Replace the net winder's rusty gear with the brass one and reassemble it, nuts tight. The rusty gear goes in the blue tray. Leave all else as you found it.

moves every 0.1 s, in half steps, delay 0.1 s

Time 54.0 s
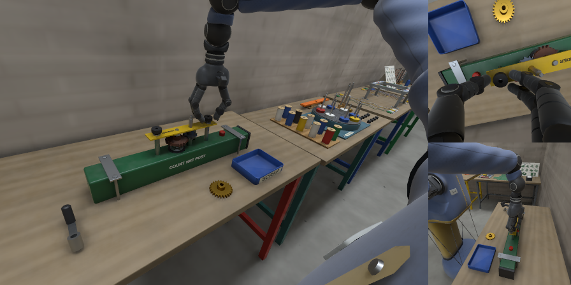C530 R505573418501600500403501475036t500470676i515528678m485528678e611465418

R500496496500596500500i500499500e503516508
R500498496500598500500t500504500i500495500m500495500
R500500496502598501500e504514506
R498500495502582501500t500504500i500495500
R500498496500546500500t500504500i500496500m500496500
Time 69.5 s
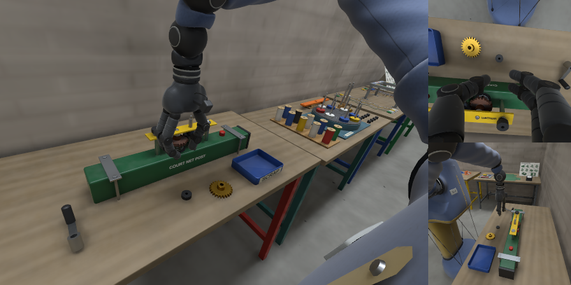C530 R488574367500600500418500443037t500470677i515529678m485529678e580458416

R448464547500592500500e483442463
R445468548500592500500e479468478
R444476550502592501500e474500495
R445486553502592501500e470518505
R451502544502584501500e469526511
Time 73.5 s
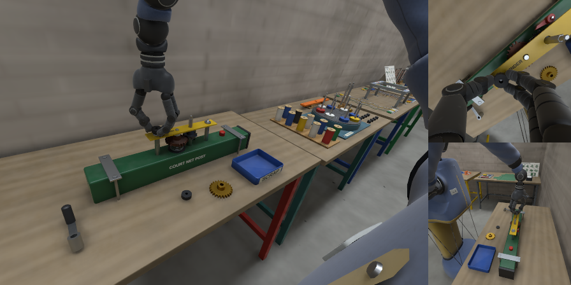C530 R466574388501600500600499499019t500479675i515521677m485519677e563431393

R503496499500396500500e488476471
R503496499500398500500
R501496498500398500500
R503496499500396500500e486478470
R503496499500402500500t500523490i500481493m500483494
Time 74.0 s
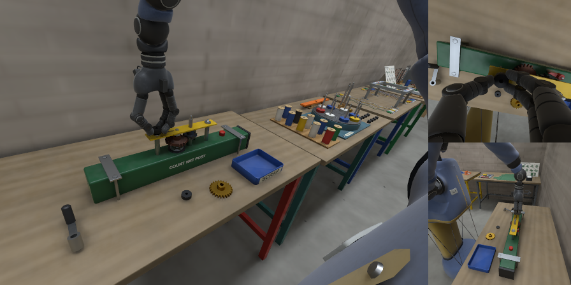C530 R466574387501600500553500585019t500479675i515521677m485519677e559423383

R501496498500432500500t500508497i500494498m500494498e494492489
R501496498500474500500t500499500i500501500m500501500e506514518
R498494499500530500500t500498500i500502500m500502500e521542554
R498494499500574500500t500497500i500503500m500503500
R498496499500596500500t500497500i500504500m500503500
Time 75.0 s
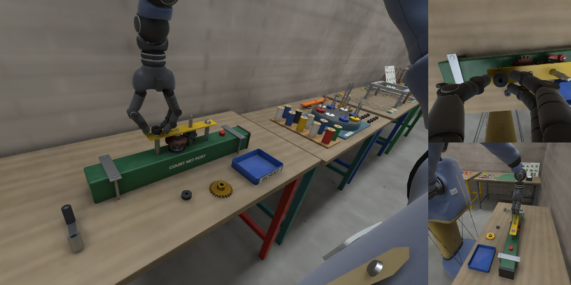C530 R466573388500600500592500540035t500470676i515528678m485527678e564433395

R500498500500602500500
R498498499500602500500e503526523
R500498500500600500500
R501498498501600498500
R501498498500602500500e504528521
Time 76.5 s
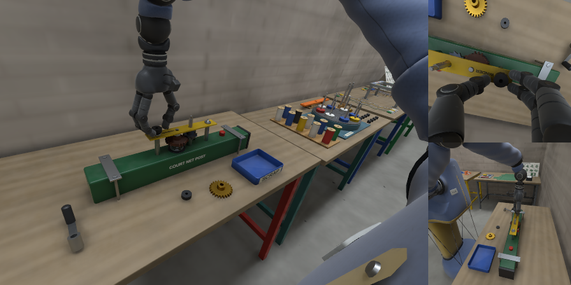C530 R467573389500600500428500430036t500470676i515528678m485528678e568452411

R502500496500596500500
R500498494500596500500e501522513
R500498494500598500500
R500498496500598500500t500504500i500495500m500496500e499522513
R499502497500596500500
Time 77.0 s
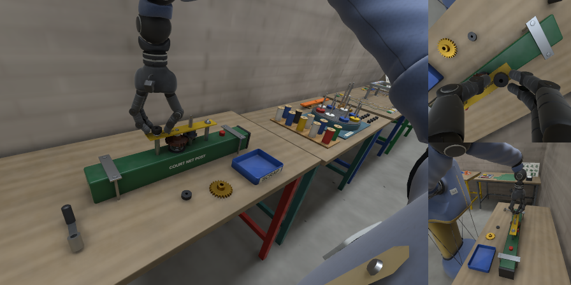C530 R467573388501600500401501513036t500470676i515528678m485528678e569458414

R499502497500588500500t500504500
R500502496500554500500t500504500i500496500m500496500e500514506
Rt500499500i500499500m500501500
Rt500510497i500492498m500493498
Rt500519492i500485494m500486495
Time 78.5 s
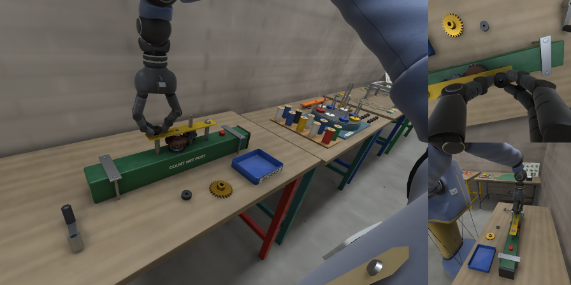C530 R467574389500600500410500456020t500478675i515522678m485520677e569455412

R497496497501398498500e494478484
R497496497500398500500
R499498497500398500500t500515494i500486495e497480486
R499496497500398500500
R498496495502398501500e494476484
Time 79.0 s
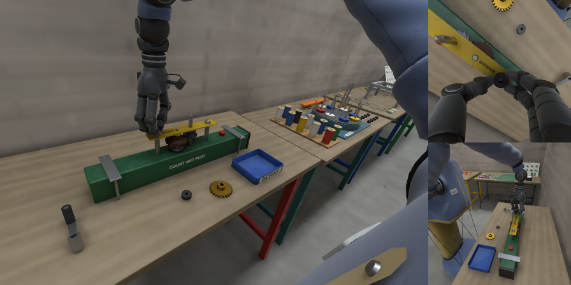C530 R466574389501600500481500402020t500478675i515522678m485520677e567449408

R500498496500400500500
R500496496500398500500e494478482
R500496496500398500500
R500498496502398501500t500514495m500491497e493476480
R500498496500398500500
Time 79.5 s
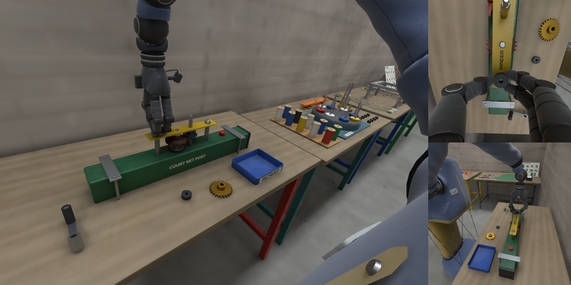C530 R466574388501600500567499426020t500478676i515521678m485520677e566442403

R502498496500398500500
R502498496500398500500e494478478
R502498496502398501500i500487496
R502498496500398500500t500514495m500492497
R502498496500400500500e491478479
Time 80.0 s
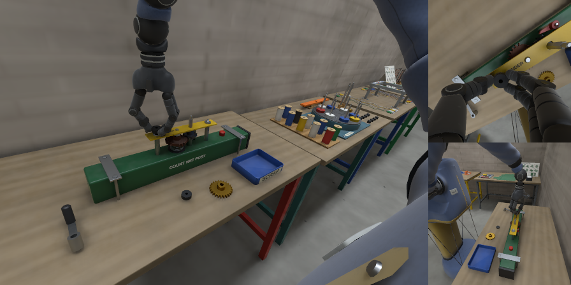C530 R466574388500600500600500510020t500478676i515521678m485520677e564435397

R502498496500400500500t500513495
R502496496500398500500
R501498498500398500500e489478474
R503498499500398500500
R503496499502408501500t500508497i500492497m500495498
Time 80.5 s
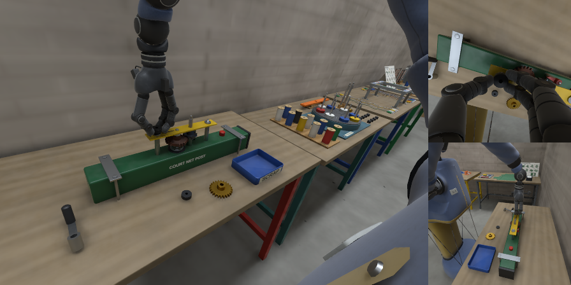C530 R466574387501600500552500585020t500478676i515521678m485520677e562429390

R501498498500442500500t500502500i500498500m500499500
R499498497500484500500t500499500i500501500m500501500e502510512
R499496497500540500500t500498500i500502500m500503500
R499494497500582500500t500497500i500503500m500504500
R497496497500600500500t500496500i500506500m500505500
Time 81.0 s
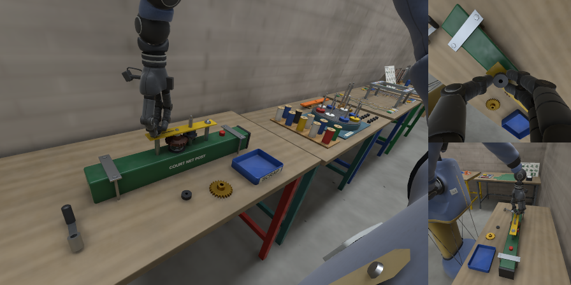C530 R466573388500600500523500597025t500475676i515523678m485521677e563428390

R497496497502602501500t500495500m500505501e504528528
R497498497501602498500t500497500
R497496497500602500500m500503501e501526524
R498498499500600500500
R498498499502600501500
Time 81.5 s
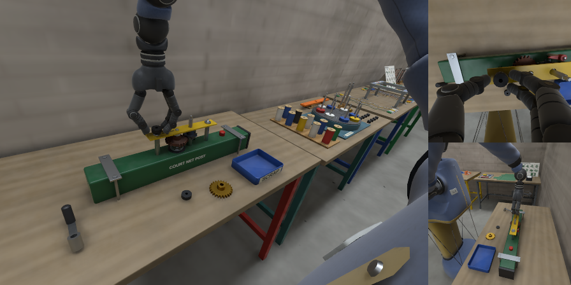C530 R466573387501600500591500541035t500470676i515529678m485527678e564435397

R500498500502602501500e503530523
R498498499500602500500
R498496499500602500500e504528521
R500498500500600500500
R501498498500600500500e502526520
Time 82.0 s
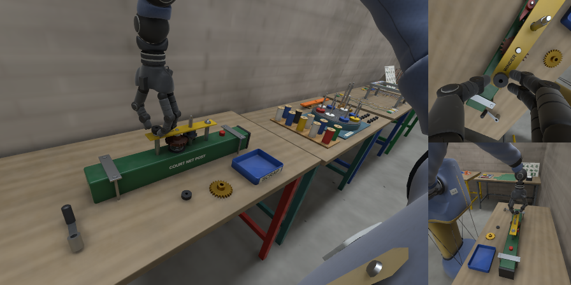C530 R466573388500600500588500452036t500470676i515529678m485528678e566442403

R501498498500602500500
R501498498500602500500e502526520
R503500499500602500500
R501496498500602500500e502524516
R502498496500602500500
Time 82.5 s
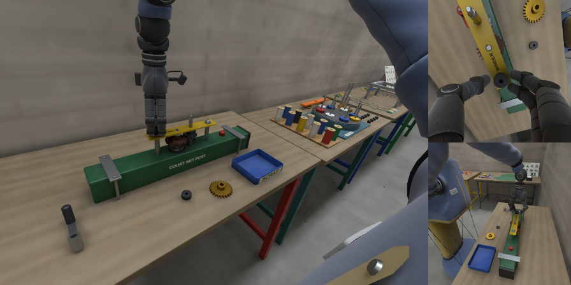C530 R466573389500600500514500401036t500470676i515529678m485528678e568448408

R502498496500602500500
R502498496500600500500e502526516
R502498496500600500500
R500496496500600500500e499522513
R502498496500600500500
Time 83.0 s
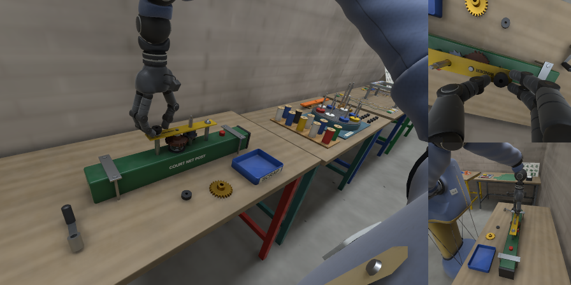C530 R466573389500600500430500429036t500470676i515529678m485528678e569454412

R502498496500598500500e499522513
R502500496500598500500
R500496496500596500500i500498500m500499500e500520511
R500498496500598500500t500505500i500494500m500495500
R500500496500598500500e497522512
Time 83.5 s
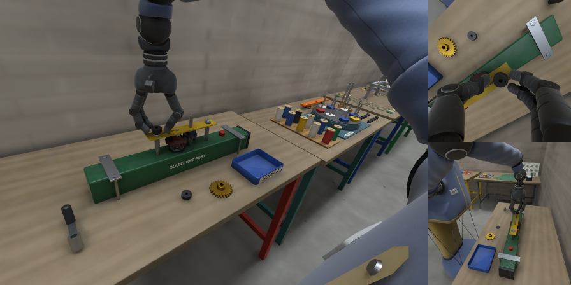C530 R467573388500600500401500511036t500470676i515528678m485528678e569459415

R500502496500582500500i500494500m500495500
R500500496500546500500t500501500i500499500m500499500
Rt500506498i500494498m500495498
Rt500512496i500490497m500491497
Rt500510497i500491497
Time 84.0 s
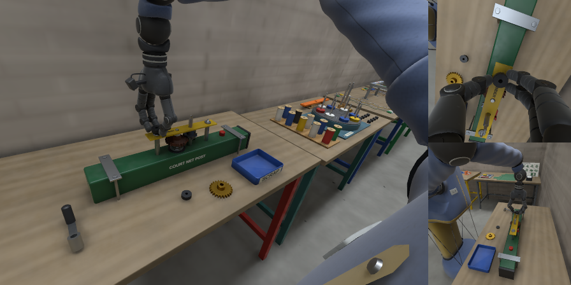C530 R467574388500600500422500562025t500475676i515522678m485522678e568463417

R499496497500484500500t500507498i500493498m500495499
R499496497500448500500t500509497i500492497m500495498
R500496500500418500500t500510496i500491497m500494498e501486492
R500496500500406500500t500511496m500493498
R498496499500402500500t500513495i500489496m500492497e500482489
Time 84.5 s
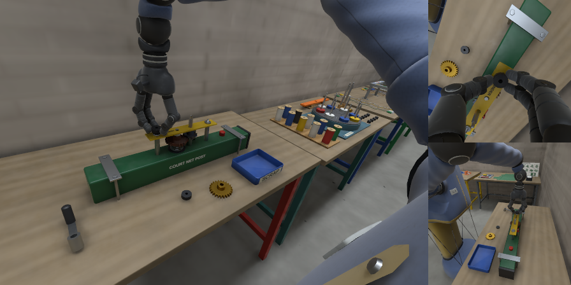C530 R467574388500600500406500534021t500477676i515521678m485520677e569461416

R498496499500402500500t500515495i500487496m500490497
R498496499502404501500e498482488
R498496499502402501500t500516494i500486495m500490497
R499496497501400498500t500515494e496480488
R497496497501398498500t500514495i500487496
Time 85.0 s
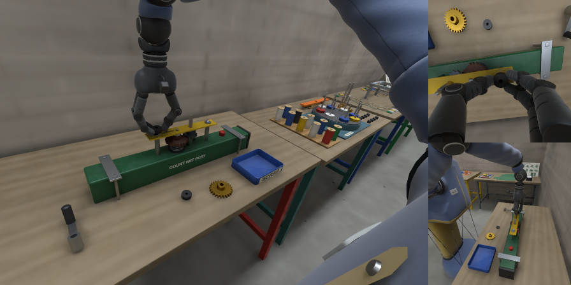C530 R467574389500600500414500448020t500478676i515521678m485520677e569456413

R497496497500398500500e495480487
R499496497500398500500t500513495i500488496m500491497
R499496497500400500500t500512495m500492497e495480485
R499498497500398500500t500511496i500489496m500493498
R498496495500398500500e495478485
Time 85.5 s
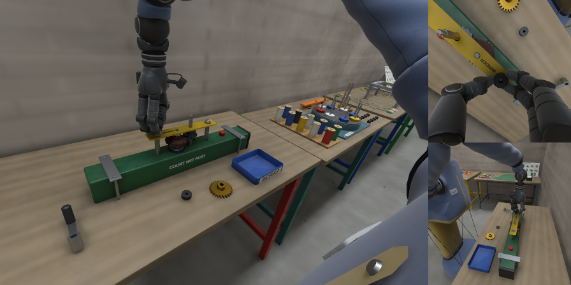C530 R466574389501600500490500401021t500478676i515521678m485520677e567450409

R500496496502398501500
R500496496502398501500e494476482
R500496496500398500500
R500496496500400500500e493478482
R500498496500400500500
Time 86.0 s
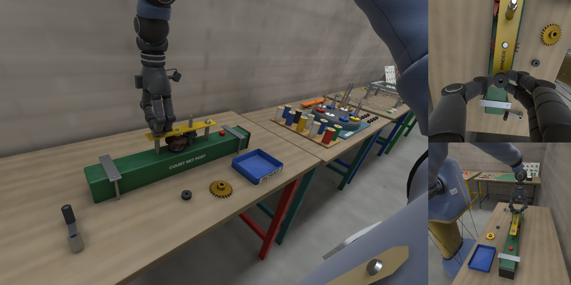C530 R466573388501600500574500432021t500477676i515521678m485520677e566443404

R500496496502398501500
R502498496500398500500e493478480
R502498496500398500500t500510497i500490497
R502496496500398500500
R502496496500398500500m500494498e492478477
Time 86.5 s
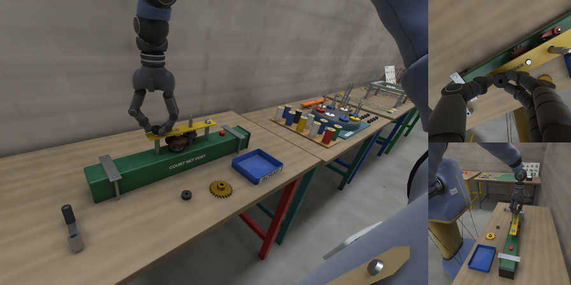C530 R466573388501600500598499518021t500477676i515521678m485520677e565437398

R501498498500400500500i500491497
R502498496500398500500
R501498498500398500500t500509497i500492498m500495499e492478477
R501498498500398500500
R501496498500414500500t500505498i500496498m500498499
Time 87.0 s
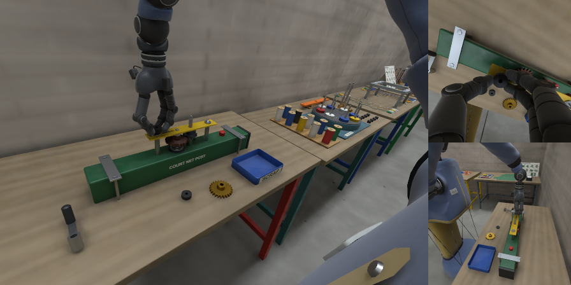C530 R466573388501600500544500590021t500477676i515521678m485520677e563430392

R501498498500448500500t500501500i500499500m500499500e498500499
R499498497502496501500t500499500i500501500m500501500
R497496497502550501500t500497500i500502500m500503500
R497496497500588500500t500496500i500504500m500504500
R497498497500602500500t500495500i500506500m500506500
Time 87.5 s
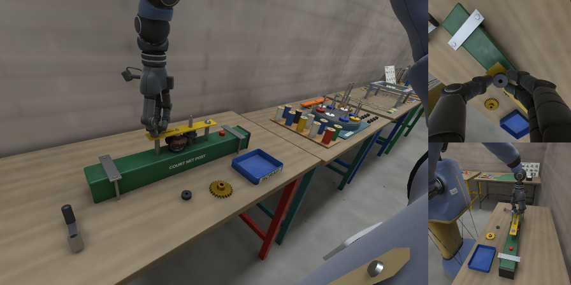C530 R466573388500600501520499598025t500475677i515523678m485522678e563429391

R499498497500602500500
R499496497500602500500t500498500m500504500e506528526
R498496499500602500500
R496498498502600501500
R498498499502600501500e503528523
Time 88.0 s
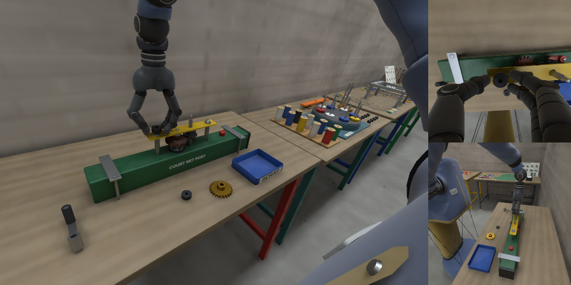C530 R466573388501600500591500542036t500470677i515528678m485528678e565437398

R501498498500602500500
R499496497500602500500e502526520
R500500500500602500500
R498498499500600500500e500526520
R500498500500602500500
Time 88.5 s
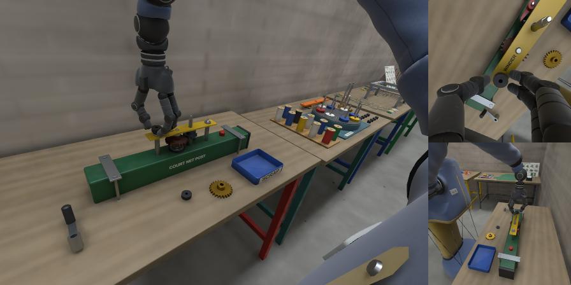C530 R466573388500600500588500453036t500470677i515528678m485528678e566444404

R501498498500602500500
R502498496500602500500e501526518
R502498496501600498500
R502498496501600498500
R501498498500602500500e504526517
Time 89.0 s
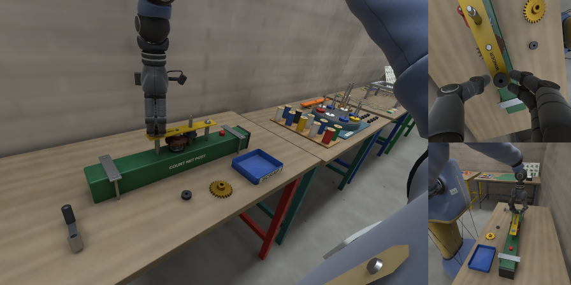C530 R466573388500600500516500401036t500470677i515528678m485528678e567450409

R503498499500602500500
R502496496500602500500
R502498496500600500500e503524514
R500498496502600501500
R502498496500598500500
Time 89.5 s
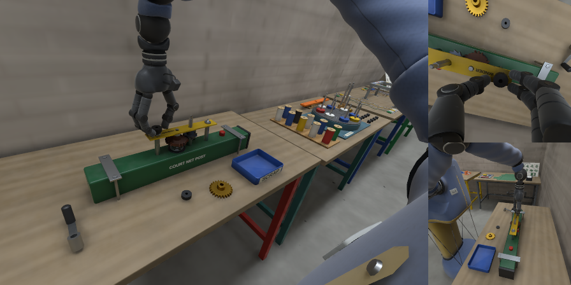C530 R466573388500600500430500428036t500470677i515528678m485528678e568456413

R502498496500598500500e501522513
R501498498500598500500
R500498496500598500500t500503500i500497500m500498500
R500498496500598500500t500505500i500494500m500495500e500522511
R500498496500596500500t500505500
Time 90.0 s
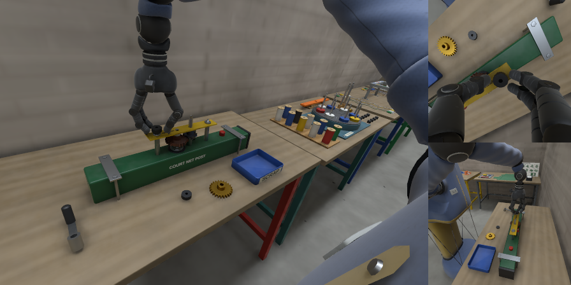C530 R467573388500600500400500510035t500471677i515528678m485528678e569461416

R498498495500576500500t500505500i500495500m500495500
R500500496500538500500t500502500m500499500
Rt500507498i500494498m500495499
Rt500513495i500490496m500491497
Rt500516493i500487495m500489496
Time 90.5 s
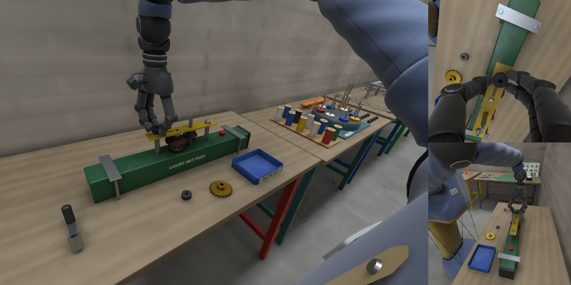C530 R467573388500600500419500558024t500476677i515522678m485522678e568464417

R499496497500480500500t500514495i500489496m500491497e500494496
R498496499500442500500t500515495i500487496m500491497
R500496500500412500500t500514495i500488496e501484492
R500496500500404500500t500516494i500487496m500491497
R499496497502404501500
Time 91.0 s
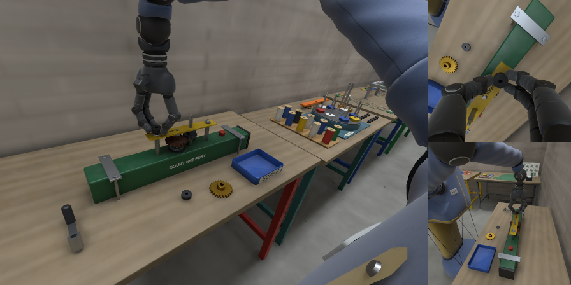C530 R467573388501600500403501525021t500477676i515521678m485520677e569462416

R498496499500402500500t500515495e499482491
R498496499500402500500t500514495i500488496m500492498
R499496497500402500500
R499496497500400500500t500512495i500489496m500493497e498482488
R499496497503398499500t500511496i500490497m500494498
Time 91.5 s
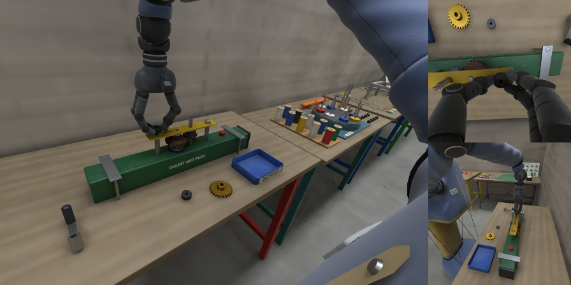C530 R467573388500600500419500441021t500478676i515521678m485520677e569457414

R497496497503398499500t500510497e495478485
R497496497500398500500
R499496497500400500500e498482488
R499498497500400500500i500491497m500495498
R500498496500398500500t500509497e495478485
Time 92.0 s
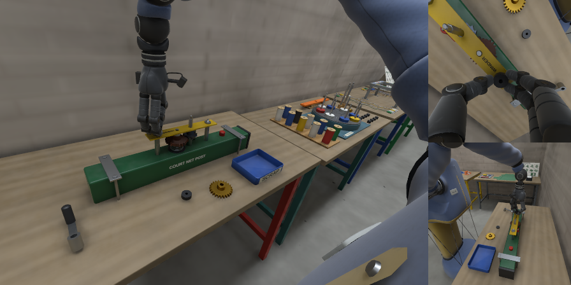C530 R466573389500600500499500400021t500478676i515522678m485520677e568451410

R500496496500398500500t500507498i500492498m500496499
R500496496500398500500
R500498496500398500500t500507497e494478482
R500498496500398500500i500493498
R500498496502398501500t500506498i500494498m500497499
